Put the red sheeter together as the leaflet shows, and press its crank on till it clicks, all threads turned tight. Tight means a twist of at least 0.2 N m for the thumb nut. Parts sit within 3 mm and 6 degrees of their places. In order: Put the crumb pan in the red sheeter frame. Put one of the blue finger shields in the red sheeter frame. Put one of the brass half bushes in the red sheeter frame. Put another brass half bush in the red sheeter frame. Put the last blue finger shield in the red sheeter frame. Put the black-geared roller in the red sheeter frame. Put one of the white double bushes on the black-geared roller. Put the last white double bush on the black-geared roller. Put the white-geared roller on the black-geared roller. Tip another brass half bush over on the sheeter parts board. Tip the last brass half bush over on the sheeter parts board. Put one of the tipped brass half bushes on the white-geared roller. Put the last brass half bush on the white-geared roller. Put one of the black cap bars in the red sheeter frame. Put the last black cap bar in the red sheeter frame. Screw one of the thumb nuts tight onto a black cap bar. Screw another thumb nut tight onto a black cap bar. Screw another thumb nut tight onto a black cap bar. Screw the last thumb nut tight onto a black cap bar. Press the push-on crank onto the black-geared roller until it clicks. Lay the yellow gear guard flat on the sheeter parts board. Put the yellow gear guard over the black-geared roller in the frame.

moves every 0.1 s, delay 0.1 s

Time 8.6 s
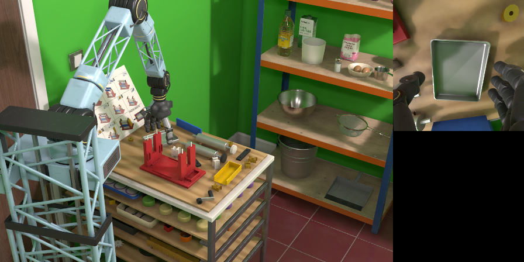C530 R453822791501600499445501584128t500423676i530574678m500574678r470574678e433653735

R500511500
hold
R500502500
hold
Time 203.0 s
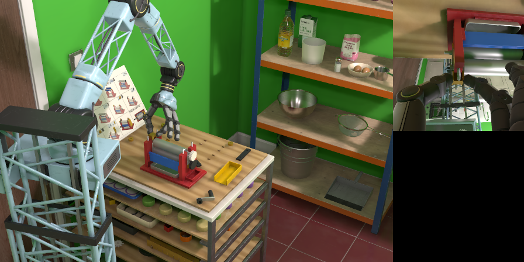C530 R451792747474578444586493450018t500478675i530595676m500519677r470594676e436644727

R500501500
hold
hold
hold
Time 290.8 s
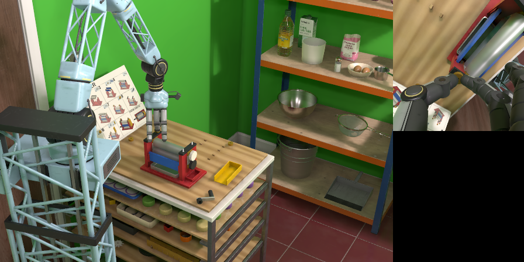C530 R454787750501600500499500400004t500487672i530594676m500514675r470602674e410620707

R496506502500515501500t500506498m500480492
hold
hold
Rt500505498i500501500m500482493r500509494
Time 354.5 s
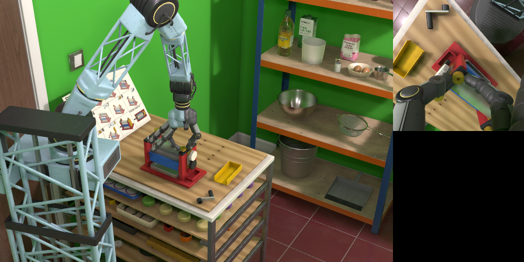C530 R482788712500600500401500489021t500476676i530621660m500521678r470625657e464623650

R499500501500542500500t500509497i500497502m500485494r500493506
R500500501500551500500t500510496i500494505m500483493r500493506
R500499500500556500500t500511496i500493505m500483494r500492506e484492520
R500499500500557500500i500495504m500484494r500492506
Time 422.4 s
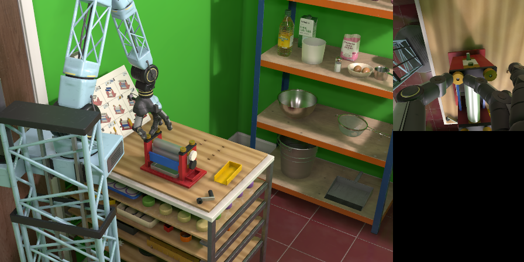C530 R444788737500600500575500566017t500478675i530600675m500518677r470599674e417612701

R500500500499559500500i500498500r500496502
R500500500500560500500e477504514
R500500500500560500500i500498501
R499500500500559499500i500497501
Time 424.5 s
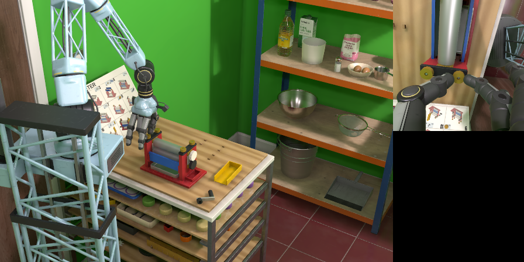C530 R444788737500600501452501412017t500479674i530594676m500520678r470595677e384621721

R500499500500466500500t500499500m500500499
R500499499500454500500t500498500m500501499
R501499500500446500500t500496500m500503499
R501499500500444500500t500497500
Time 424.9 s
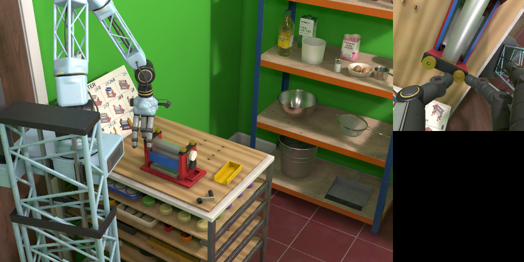C530 R444788737500600500493500400021t500478674i530594676m500522678r470595677e390618717

R501499500500444500500i500509496m500503500r500509496
R500500500500444500500t500498501i500519490m500502501r500517491
R500500500500443500500t500497501i500520489r500521487
R500500500500443500500i500517488r500518487
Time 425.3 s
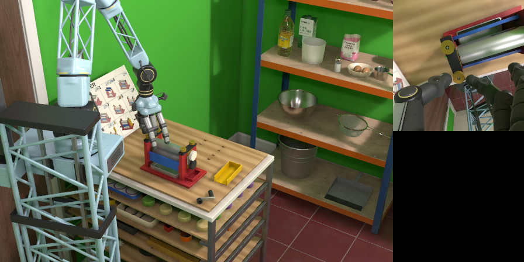C530 R444787737500600500566500425026t500475675i530603672m500525677r470603673e399615711

R500499500500442500500i500512490r500512491
R500500499500441501500i500509493r500509493
R500500500500440501500i500506495
R501500500500440500500r500503497
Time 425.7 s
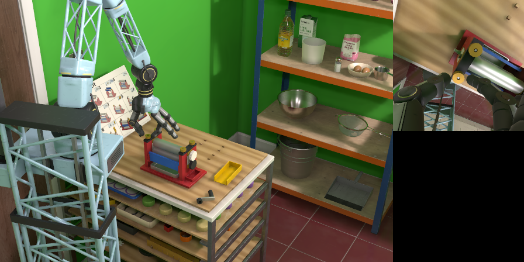C530 R444787737500600500600500497029t500473675i530621659m500526678r470622660e407613706

R500500500500440500500i500501499r500501499
R499500500500440501500r500501499
R500500500500440501500r500503497
R501499500500440500500
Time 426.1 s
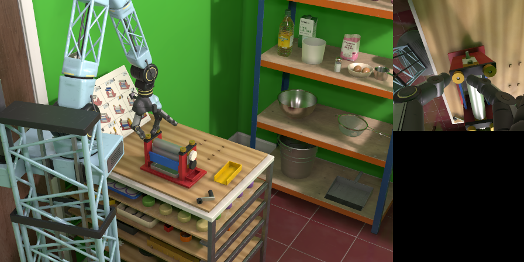C530 R444788737500600500568500573029t500473675i530624657m500526678r470622659e415612701

R500499500500440500500
R499500500500439500500
R500501500500439501500
R500500499500440501500
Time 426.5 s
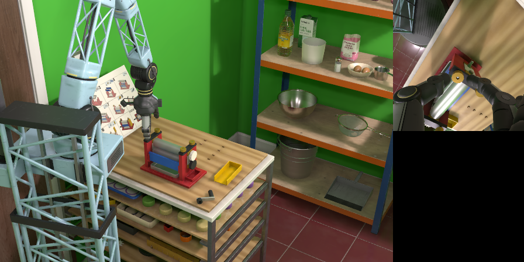C530 R444787737501600500489500599029t500473675i530624657m500526678r470622659e422612697

R500500499500440501500
R500500499500440500500
R500500500500440500500
R500500500500440500500
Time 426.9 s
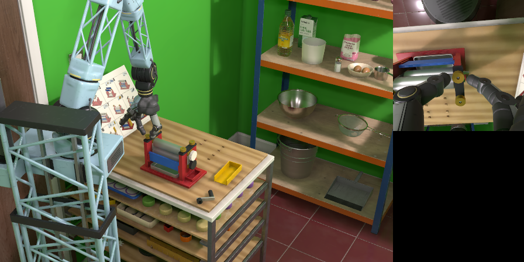C530 R444787737500600500418500557029t500473675i530624657m500526678r470622659e430612692

R500500499500440501500
R500500499500441501500
R500500500500446500500
R500500500500465500500
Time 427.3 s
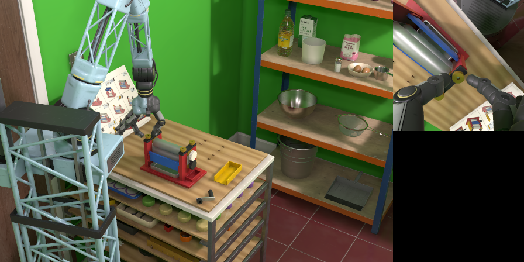C530 R444787737500600500403500477029t500473675i530624657m500526678r470622659e438614687

R500500500500486500500
R500500500
hold
hold
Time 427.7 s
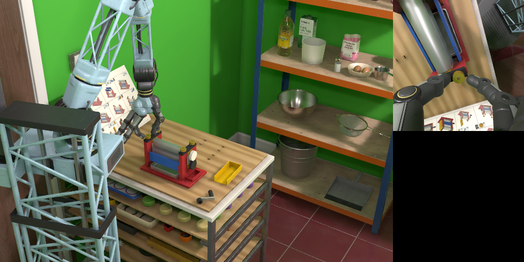C530 R444787737500600500415500447029t500473675i530624657m500526678r470622659e441614685

hold
R500502500500501500500t500501501m500498500r500503497
R500504500500502500500t500504501m500495500
R500503500500504500500t500504500m500495500
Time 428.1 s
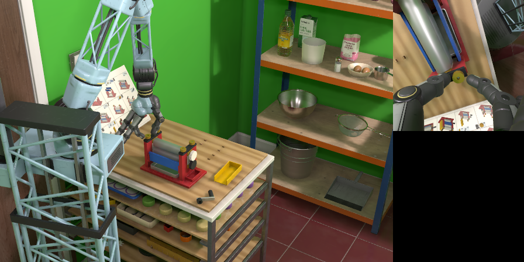C530 R444788737500600500414500448029t500473676i530624657m500525678r470622659e441614686

R501501499500508500500t500505500m500495500r500503497
R500500499500518500500t500503499m500496499
R500500500500530500500t500506498i500495504m500490497r500500499
R500500501500543500500t500510496i500493506m500484494r500497503
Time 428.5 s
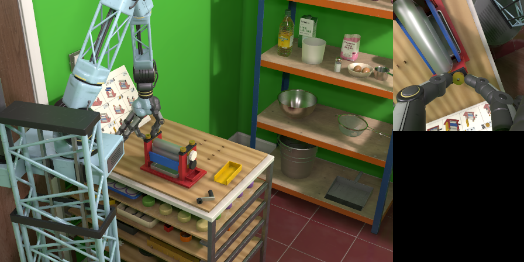C530 R444788737500600500409500460021t500477676i530624657m500521678r470621660e441614687

R500500501500553500500t500511496i500492506m500484493r500494505
R500500501500559500500t500511496i500492506m500483493r500493505
R500499501500560500500i500492506r500493505
R500499501500559499500i500492505r500494504
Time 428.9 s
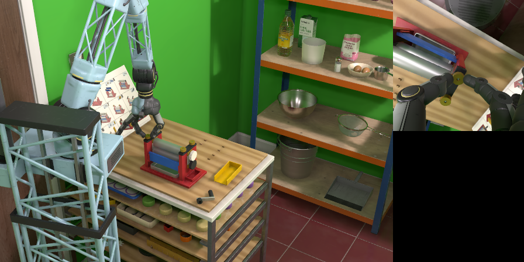C530 R444789737500600500404500527017t500478675i530616664m500519677r470615665e434613691

R500500501500559499500i500492505m500484494r500493504
R501500501500559500500i500492505r500493504
R501499501500560500500i500492505r500493504
R501499500500560500500i500492505r500493504
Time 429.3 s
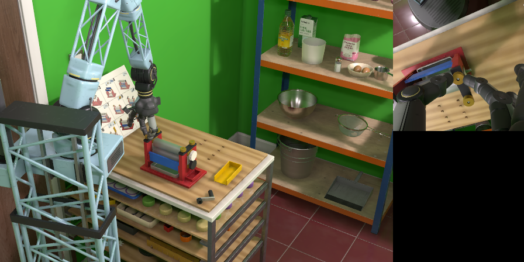C530 R444789737500600500456500590017t500478675i530606670m500519677r470606671e426613696

R501500500500559500500i500491504r500494503e479500513
R501500500500559500500
R501499500500559500500i500496502r500497501
R501499500500559500500r500497501
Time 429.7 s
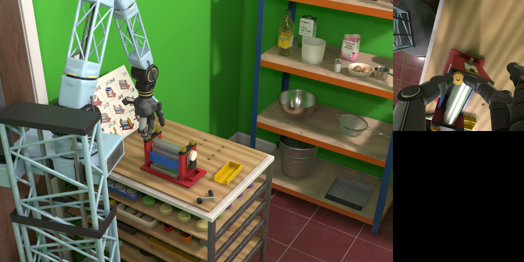C530 R444789737500600500537500593017t500478675i530596675m500519677r470599675e418613701

R500500500500559500500r500496501
R500500500499560500500
R500500500499560499500
R500500500500559499500
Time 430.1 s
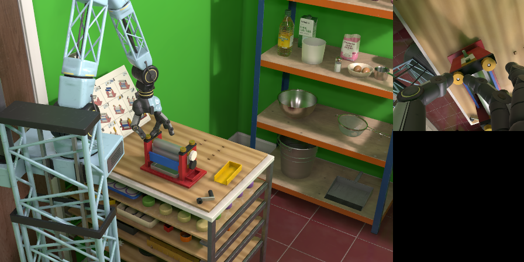C530 R444789737499600500594501534017t500478675i530595676m500519677r470594676e411613705

R500500500500559499500
R500500499500558500500
R500500500500557500500
R499499500500557500500
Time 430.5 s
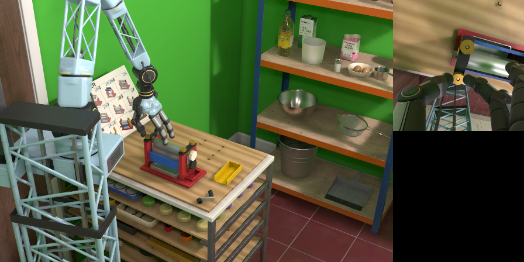C530 R445789737500600500588500453017t500478675i530595676m500519678r470594676e403615710

R499500500500556500500
R499500500499556500500
R499500500499555500500
R499500500500553500500
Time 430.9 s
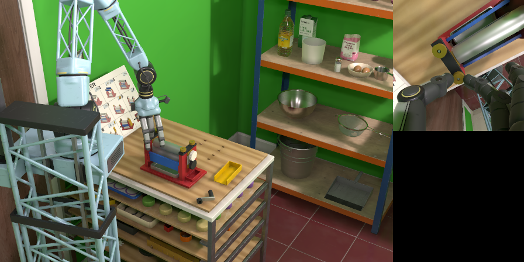C530 R444789737499600500529501404017t500479675i530595676m500519678r470594676e394617715

R499500500500552499500
R499500500500544500500
R499500501499526500500
hold
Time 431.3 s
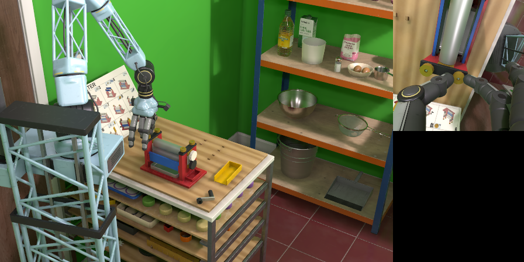C530 R444788737500600501459501409017t500479675i530595676m500519678r470594676e385621721

hold
hold
R500500500500498500500t500505498m500490496
R500499500500495500500t500501500m500498500
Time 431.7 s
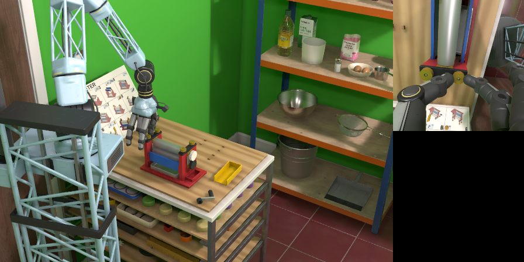C530 R444788737500600500451500413017t500479675i530595676m500519678r470594676e383622722

R499498500500487500500t500499500m500501500
R500498500500476500500
R500498500500462500500t500499500
R501499500500451500500t500498500m500501500
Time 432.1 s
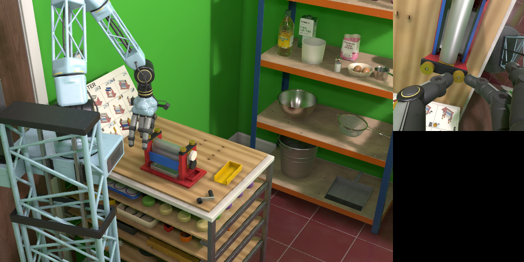C530 R444788737500600500473500404019t500478675i530595676m500521678r470594676e385621720

R501499500500446500500t500495500i500502499m500504500r500502499
R501500500500445501500t500496500m500505500
R500500500500444501500t500497500i500511494m500504500r500511495
R500500500500443500500t500498500i500517490m500502500r500516492
